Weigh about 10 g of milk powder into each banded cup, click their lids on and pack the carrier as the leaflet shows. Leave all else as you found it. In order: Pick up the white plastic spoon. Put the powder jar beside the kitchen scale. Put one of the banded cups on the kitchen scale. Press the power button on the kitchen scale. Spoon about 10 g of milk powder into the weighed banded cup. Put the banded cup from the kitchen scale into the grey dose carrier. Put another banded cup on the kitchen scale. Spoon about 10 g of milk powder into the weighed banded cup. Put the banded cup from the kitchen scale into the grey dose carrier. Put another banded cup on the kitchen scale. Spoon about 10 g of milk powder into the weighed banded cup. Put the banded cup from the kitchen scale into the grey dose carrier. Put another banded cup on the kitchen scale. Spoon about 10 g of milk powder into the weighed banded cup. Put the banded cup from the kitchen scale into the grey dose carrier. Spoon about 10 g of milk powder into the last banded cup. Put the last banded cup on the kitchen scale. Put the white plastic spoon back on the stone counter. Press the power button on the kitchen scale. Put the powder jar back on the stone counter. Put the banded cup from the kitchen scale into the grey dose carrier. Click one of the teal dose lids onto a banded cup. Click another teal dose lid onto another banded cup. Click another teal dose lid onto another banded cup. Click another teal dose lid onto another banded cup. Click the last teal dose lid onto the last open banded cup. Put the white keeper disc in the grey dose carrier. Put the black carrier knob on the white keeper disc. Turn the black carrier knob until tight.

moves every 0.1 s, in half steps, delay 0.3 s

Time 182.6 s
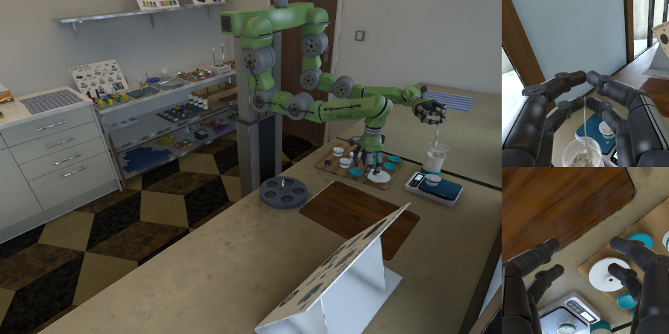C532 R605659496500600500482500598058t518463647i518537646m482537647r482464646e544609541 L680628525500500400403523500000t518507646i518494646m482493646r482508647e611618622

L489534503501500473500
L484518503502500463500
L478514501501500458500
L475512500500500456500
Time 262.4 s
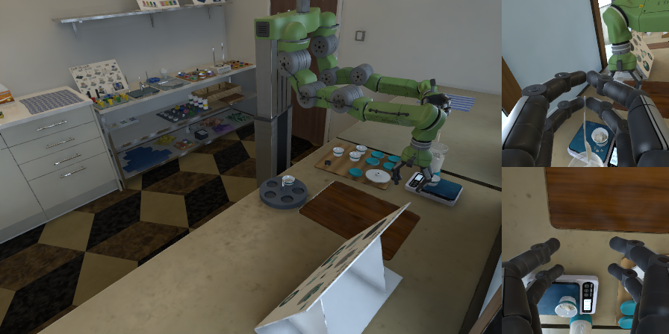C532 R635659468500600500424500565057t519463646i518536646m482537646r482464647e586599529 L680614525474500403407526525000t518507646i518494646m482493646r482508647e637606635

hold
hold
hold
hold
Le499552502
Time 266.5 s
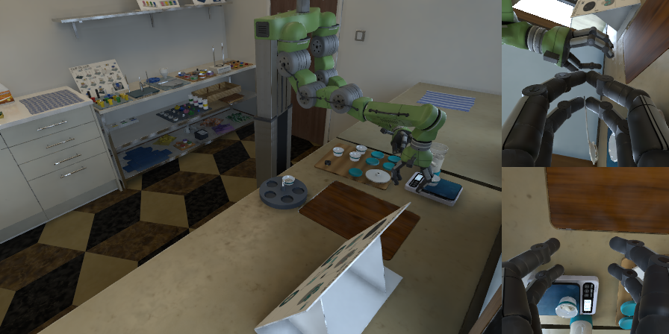C532 R635659468500600500424500565057t519463646i518536646m482537646r482464647e586599529 L647651506473499404471596507000t518507646i518494646m482493646r482508647e622629627

L517466499511500537500
L517468499509500535500
L515472499508500528500
L511482499504500518500
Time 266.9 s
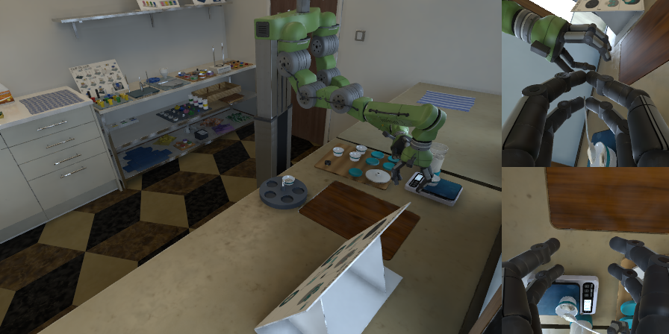C532 R635659468500600500424500565057t519463646i518536646m482537646r482464647e586599529 L647650502474500404452587513000t518507646i518494646m482493646r482508647e624625624

L504490501501500509500
hold
hold
hold
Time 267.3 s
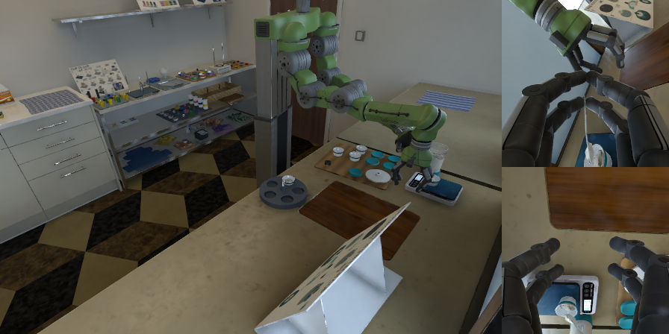C532 R635659468500600500424500565057t519463646i518536646m482537646r482464647e586599529 L650646501474500404437576517000t518507646i518494646m482493646r482508647e625622623

hold
hold
hold
hold
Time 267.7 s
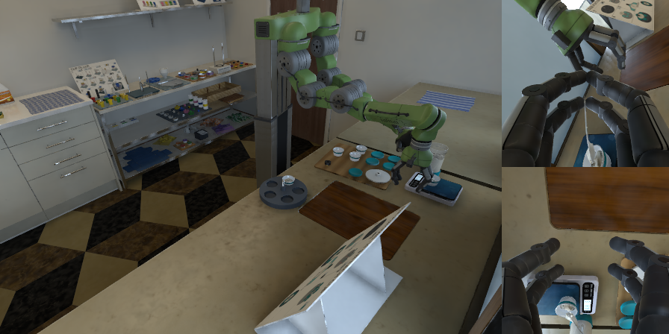C532 R635659468500600500424500565057t519463646i518536646m482537646r482464647e586599529 L650645501474500404437575517000t518507646i518494646m482493646r482508647e625622623

hold
hold
hold
hold
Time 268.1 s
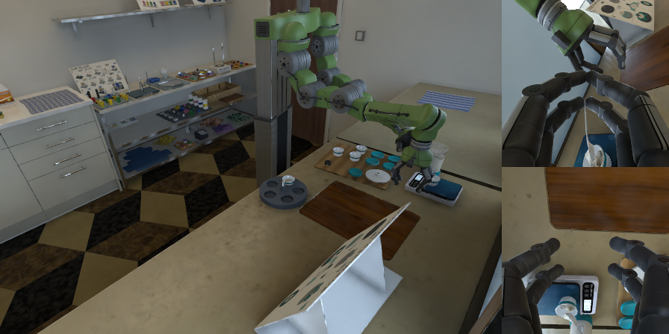C532 R635659468500600500424500565057t519463646i518536646m482537646r482464647e586599529 L650645501474500404437576517000t518507646i518494646m482493646r482508647e625622623

hold
hold
hold
hold
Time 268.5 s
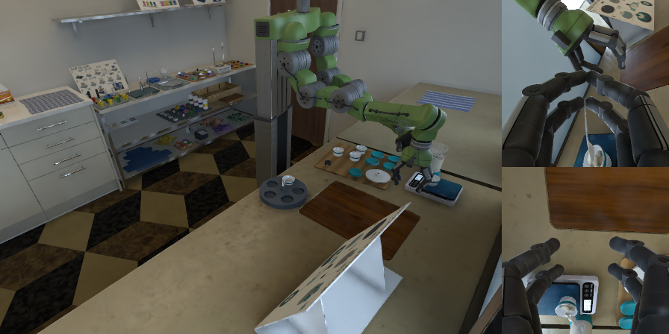C532 R635659468500600500424500565057t519463646i518536646m482537646r482464647e586599529 L650646501474500404437576517000t518507646i518494646m482493646r482508647e625622623

L503494503503500505500
L508488503503500509500
L510486501504500512500
L510488501504500512500
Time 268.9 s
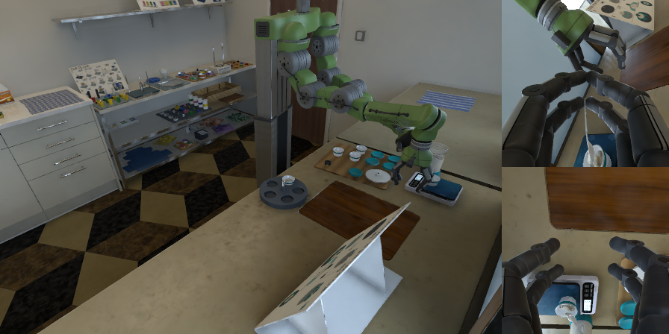C532 R635659468500600500424500565057t519463646i518536646m482537646r482464647e586599529 L650646501474500404436575517000t518507646i518494646m482493646r482508647e625621623

L506490502501498509500
hold
L497498503500500500500
hold
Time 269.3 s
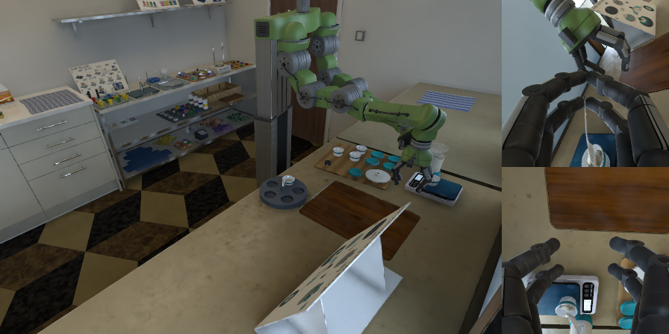C532 R635659468500600500424500565057t519463646i518536646m482537646r482464647e586599529 L653643501474500404430569519000t518507646i518494646m482493646r482508647e627619622

hold
hold
hold
hold
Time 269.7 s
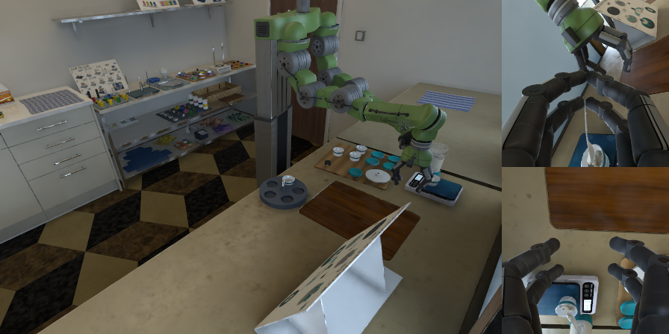C532 R635659468500600500424500565057t519463646i518536646m482537646r482464647e586599529 L653643501474500403430568519000t518507646i518494646m482493646r482508647e627619622

hold
hold
hold
hold
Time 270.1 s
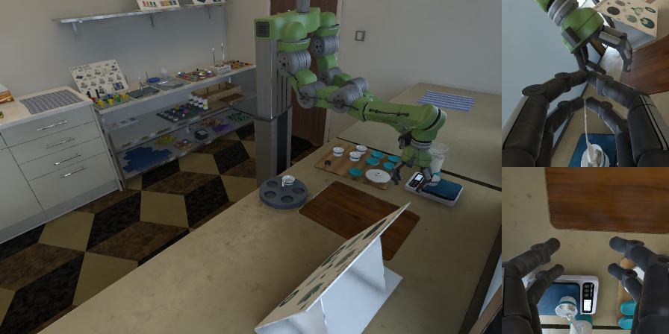C532 R635659468500600500424500565057t519463646i518536646m482537646r482464647e586599529 L653643501474500403430568519000t518507646i518494646m482493646r482508647e627619622

L491506508497500489500e497516503
L482514509493500477500
L476522509491500470500
R501494504500498500500 L476524509491500465500
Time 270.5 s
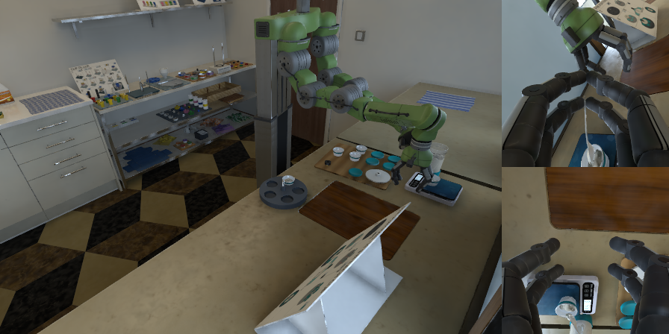C532 R635659468500600500424500565057t519463646i518536646m482537646r482464647e586599529 L653643501474500403430569519000t518507646i518494646m482493646r482508647e626620623

R509498511498492499500 L475532511491502465500
R523500520496482499500 L478530509489502465500
R546500534496464499500 L482534509489500463500
R565498547494450500500 L490528511491500465500
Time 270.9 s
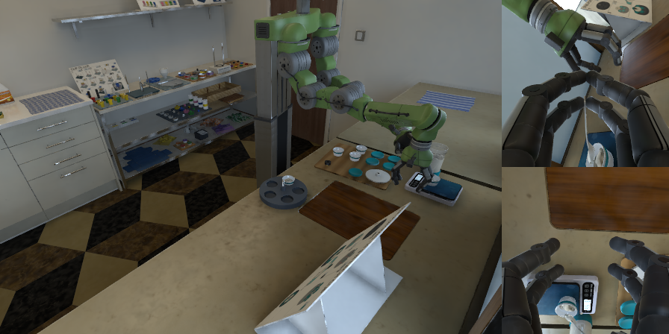C532 R635659468500600500424500564057t519463646i518536646m482537646r482464647e587599529 L648649502474500403449585514000t518507646i518494646m482493646r482508647e623626625

R574500556492442499500e539508528 L504498527494500475500e496520520
R577500559492438499500e540512530 L518466546496500486500
R579500560491438501500e544506527 L528440562e496500545
R580498558491438501500e546496528 L534428568499500497500e497498546
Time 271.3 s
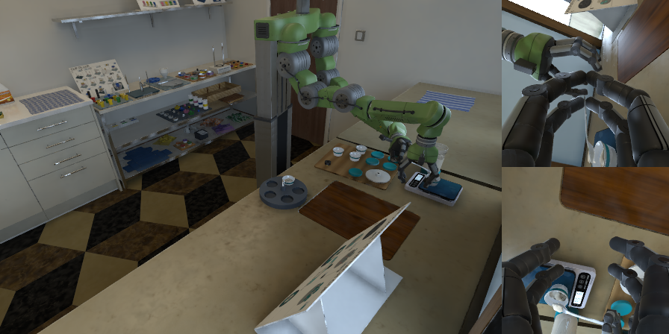C532 R647659475501600497408502539057t519463646i518536646m482537646r482464647e593600535 L645655504473500404473596508000t518507646i518494646m482493646r482508647e621632628

R574502556491440501500e545490523 L542436575499502497500
R570500551491446501500e540480524 L550448578e508494520
R552500540494460500500 L550464571500500506500
R532500525496474499500 L546474559504500518500
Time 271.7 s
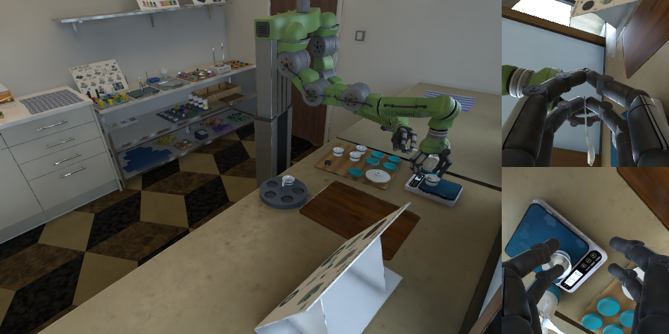C532 R664660487502600491400502493057t519463646i518536646m482537646r482464647e602599541 L652643517474501403478597507000t518507646i518494646m482493646r482508647e620631638

R513498513498488499500 L534462532509502535500
Re505506497 L521444507513500551500
R496498501501500498500 L521438494515500556500
L526440492515500556500
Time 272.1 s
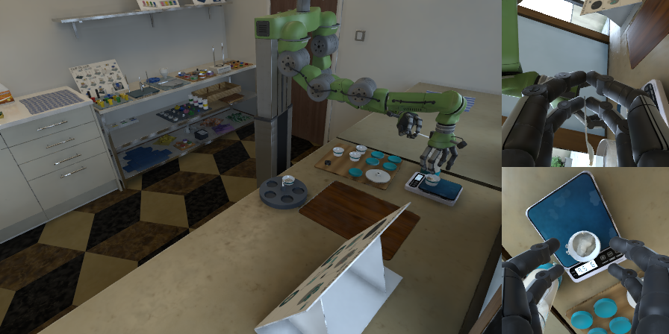C532 R675660494504599488406500466057t519463646i518536646m482537646r482464647e607597544 L663636531474500404469595509000t518507646i518494645m482493646r482508647e622629643

L534446492513500555500
L539452492513500557500
L543460491515500558500
L546466490516500554500
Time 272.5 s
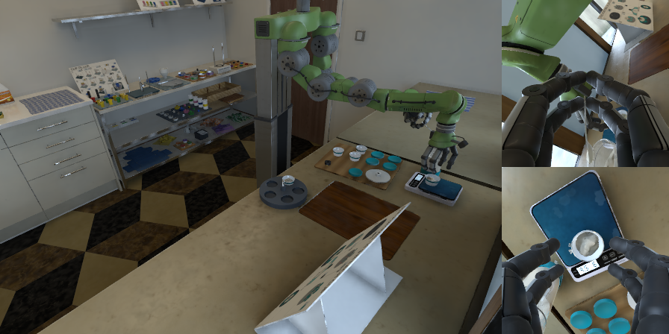C532 R675660494505599489406500466057t519463646i518536646m482537646r482464647e607598544 L668623529473501404434573519000t518507646i518494646m482493646r482508647e627621640

L539474492513498544500e536474480
L527482494508498532500e526490485
Re505490497 L513492498504498518500e516498491
Le508498494
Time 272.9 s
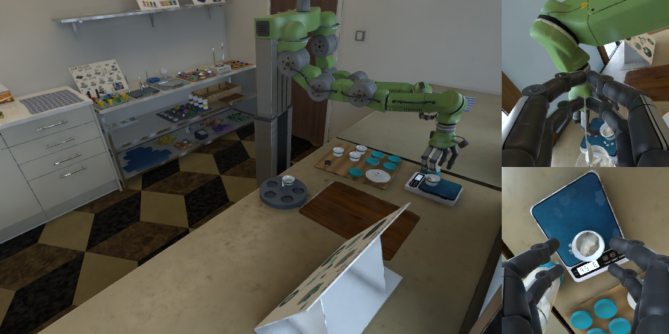C532 R675660494505599488406500466057t519463646i518536646m482537646r482464647e607599544 L678615527473500404411538525000t518507646i518494646m482493646r482508647e635614636

hold
hold
hold
hold
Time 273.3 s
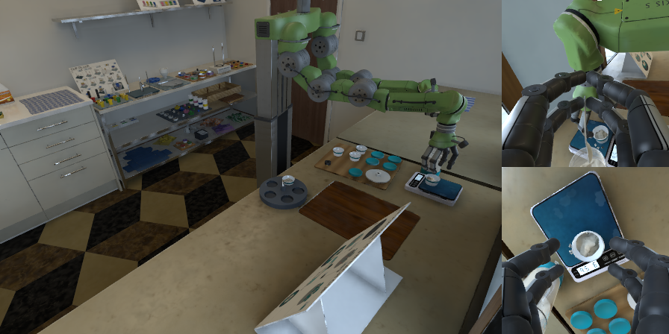C532 R675660494505599489406500466057t519463646i518536646m482537646r482464647e607598544 L681614526474500404407526526000t518507646i518494646m482493646r482508647e637614635

hold
R495498503 L498498499
L497498501
hold
hold
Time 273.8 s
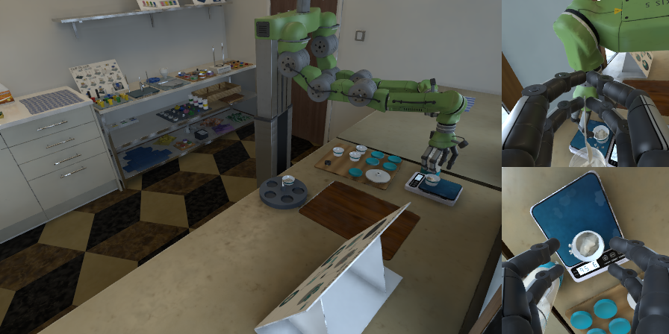C532 R675660494505599489406500466057t519463646i518536646m482537646r482464647e607598544 L681614526474500403407526525000t518507646i518494646m482493646r482508647e637614635

hold
R495512503500492500500e503492499 Le506486496
R493528502500486500500e501500498
R491542501500482500500e499512497
R491550501500482500500e499522497 Le505500497
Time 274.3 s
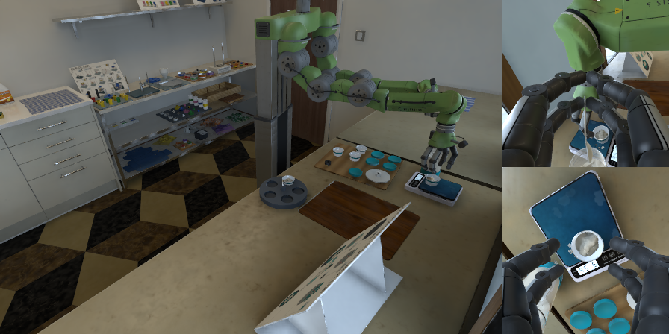C532 R675660494505599488406500465057t519463646i518536646m482537646r482464647e606598544 L681614526474500403407526525000t518507646i518494646m482493646r482508647e636613635

R495542503
R497530503
R497514503
R497502503
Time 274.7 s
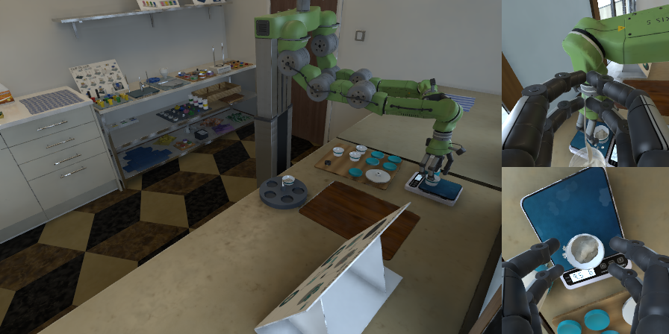C532 R674670494505599490411500454057t519463646i518536646m482537646r482464647e606601543 L681614526474500403407526525000t518507646i518494646m482493646r482508647e636612635

hold
Rt500502500i500498500m500497500r500503500
Rt500508500i500492500m500492500r500508500
Rt500512500i500488500m500488500r500512500
Rt500511500i500488500m500488500r500512500
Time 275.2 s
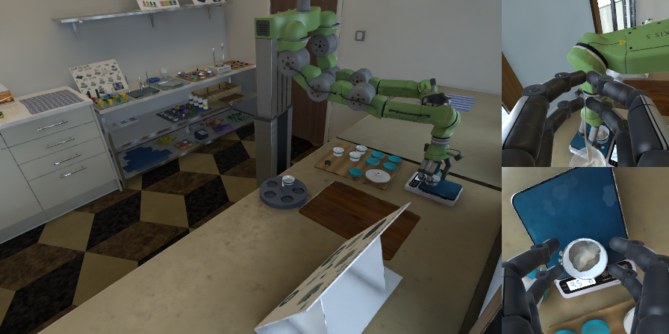C532 R674673494506599489411500454057t519463646i518536646m482537646r482464647e606602543 L681614526474500403407526525000t518507646i518494646m482493646r482508647e636612635

Rt500502500i500497500m500496500r500504499
Rt500504499i500492498m500493498r500508498
Rt500506498i500491497m500491497r500510497
R497488503i500490497m500490497r500511497
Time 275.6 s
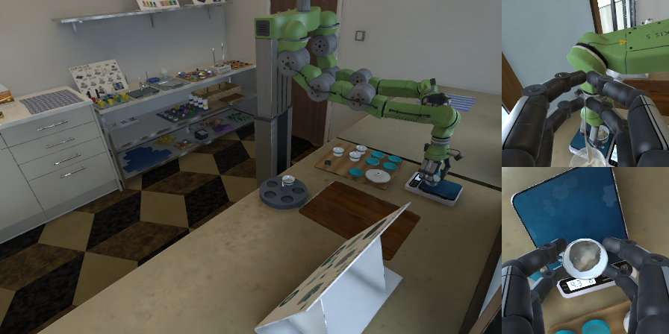C532 R674673494506599489411500454036t519474646i518526647m482526646r482474647e606602543 L681614526474500403407526525000t518507646i518494646m482493646r482508647e636612635

R497476503i500491498m500491498
R495464503
R495454503500498500500
R497458503
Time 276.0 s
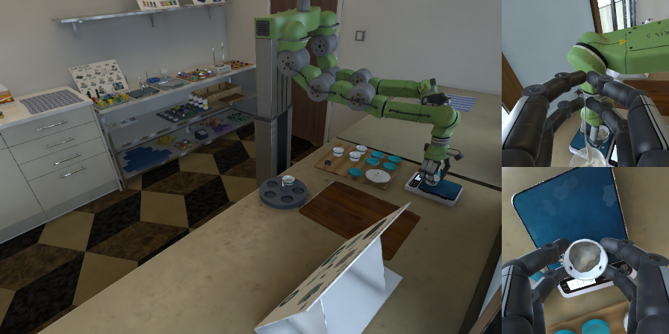C532 R674672494506599489411500454033t519476646i518524645m482525646r482475646e606602543 L681614526474500403407526525000t518507646i518494646m482493646r482508647e636612635

R496470505
hold
R497494503
hold
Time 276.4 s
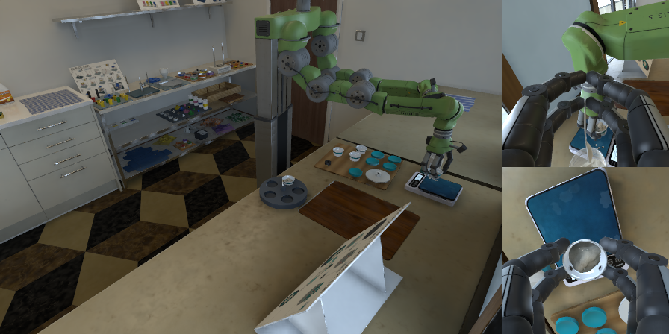C532 R674664494506599489412500453032t519476646i518524646m482524646r482475646e605599543 L681614526474500403407526525000t518507646i518494646m482493646r482508647e636612635

hold
hold
hold
hold
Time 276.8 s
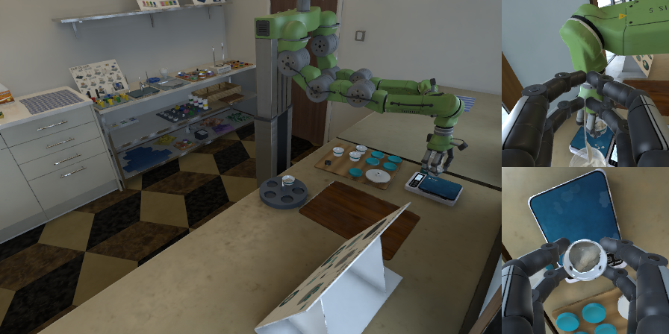C532 R674663494506599490412500453032t519476646i518524646m482524646r482475646e605599543 L681614526474500403407526525000t518507646i518494646m482493646r482508647e636612635

hold
R482498503500502500500
R461500502500506500500
R432500501500510500500
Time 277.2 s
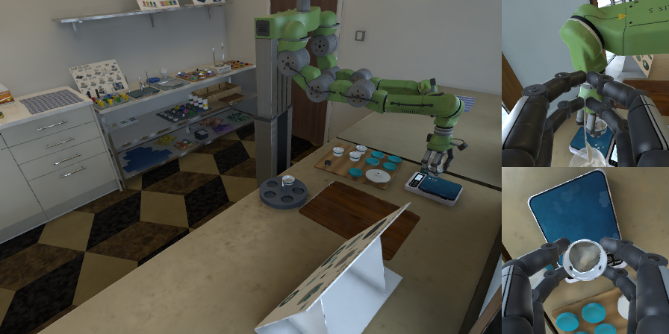C532 R674663494506599490412500453032t519476646i518524646m482524646r482475646e605599543 L681614526474500403407526525000t518507646i518494646m482493646r482508647e636612635

R407500501500512500500
R394502501501514503500
R391502499501514503500
R391502499501514503500
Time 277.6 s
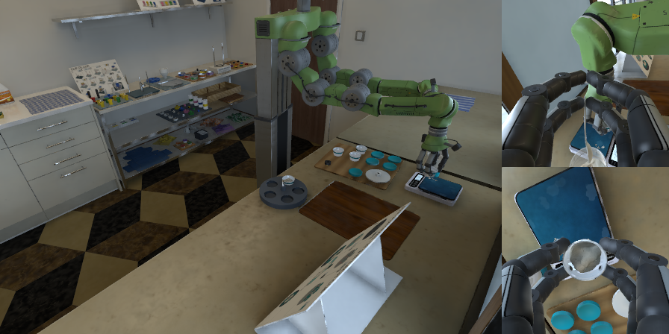C532 R664663494506599489409501458032t519476646i518524646m482524646r482475646e595608547 L681614526474500404407526525000t518507646i518494646m482493646r482508647e637612635

R391504499501516503500 L499500502
R393504498501516503500
R391502499501516503500
R392502500503514503500
